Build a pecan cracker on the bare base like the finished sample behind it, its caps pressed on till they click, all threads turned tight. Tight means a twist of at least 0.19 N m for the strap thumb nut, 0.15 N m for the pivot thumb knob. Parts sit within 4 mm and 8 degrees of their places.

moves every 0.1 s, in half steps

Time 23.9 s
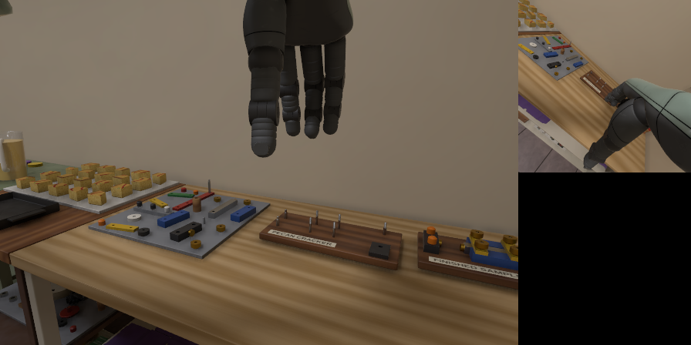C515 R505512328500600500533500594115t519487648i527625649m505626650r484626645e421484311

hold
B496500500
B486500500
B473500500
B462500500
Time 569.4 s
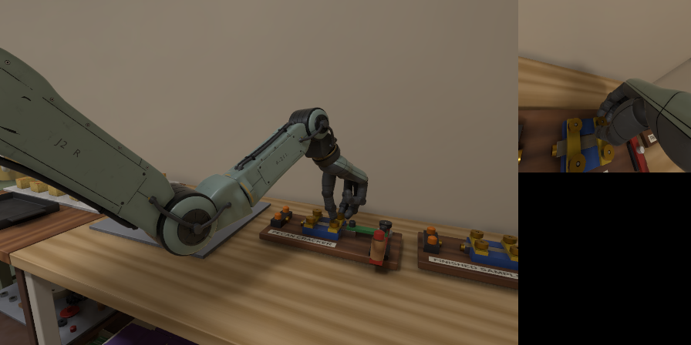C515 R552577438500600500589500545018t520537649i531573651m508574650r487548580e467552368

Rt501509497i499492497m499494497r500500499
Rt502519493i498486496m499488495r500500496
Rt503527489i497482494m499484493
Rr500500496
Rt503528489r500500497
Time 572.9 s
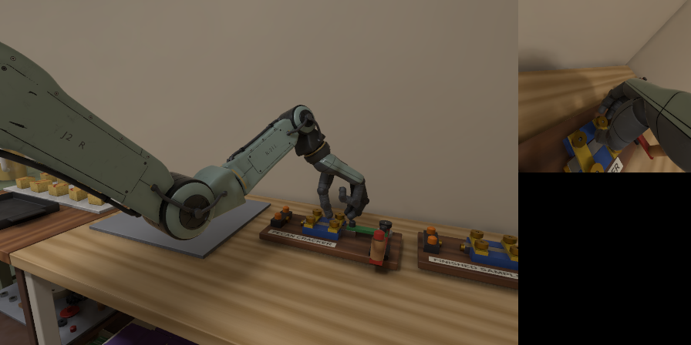C515 R552577439501600500600499505034t517529648i532582649m509582650r487550573e465549375

Ri499500501r500499506
Rt501501500r500499505
hold
hold
R500490497
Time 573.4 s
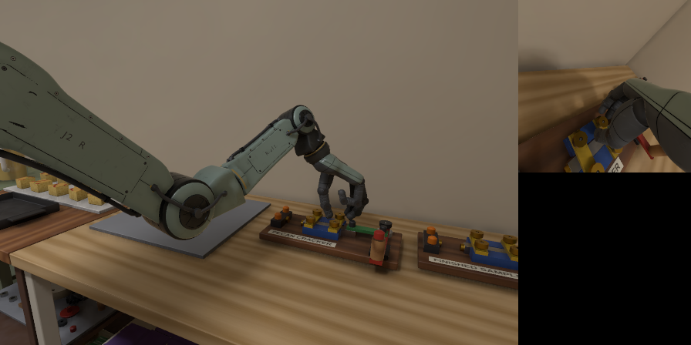C515 R552577439500600500600500505033t519531648i531582650m509582650r487549580e465549375

R501480496
R501474499
R500474500
R500480500
R500488500
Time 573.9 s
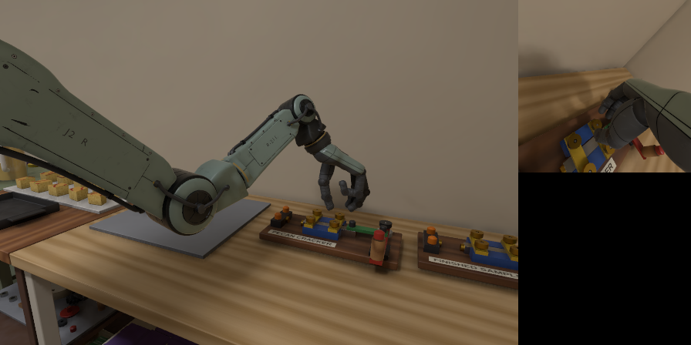C515 R552571439501600500600499505033t519531648i531582650m509582650r487549580e466547376

R500494500
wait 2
Rt501500500
Rt518506501i501512501m500506502r500499502
Rt548529491i503542497m500525506r499500522
Rt559552473i503573479m499560499r496528555
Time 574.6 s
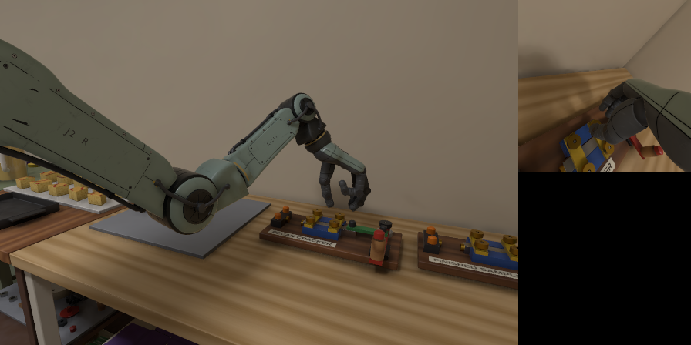C515 R552570439501600500600499505038t543539649i532600651m509592654r487547587e466547376

Rt541567454i502568469m497586474r492589554
Rt501567448i500542472m497569468r492619511
Rt491541466i500517485r495589479
Rt488518486i500504496m500504496r500528486
Rt499499501i496487512m500490509r501502499
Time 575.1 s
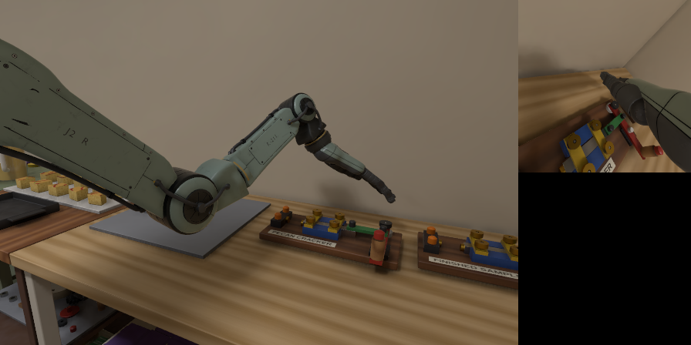C515 R552570439501600500600499505036t576620590i534670618m506681625r478667623e466547376

Rt495485511i489453531m499445525r501475515
Rt486468516i490416532m500394502r504416511
Rt472455510i495407514m502393456r507391470
Rt462449495i499442501m503438445r507420440
Rt472466492i500477496m502483466r504472448
